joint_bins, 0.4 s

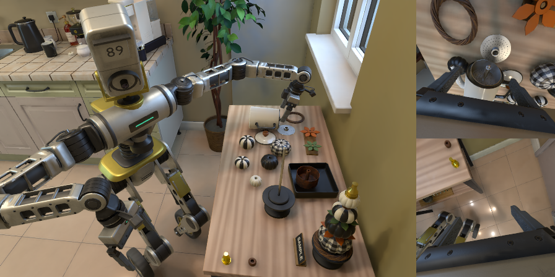R joints 111 72 -103 126 -88 76 -155, 395 -247 164, 26 15 -96, 49 -87 0, 108. L joints 73 86 -76 60 93 -106 7, 279 629 93, -27 -18 -95, 55 -84 0, 110. Torso joints 320. Base. Camera 840 -356 831, -59 52 -62, 70 71 -8

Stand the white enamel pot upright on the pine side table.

128 128 128 128 128 128 128 251 115 134 120 138 140 147 132 255 128 128 128 128
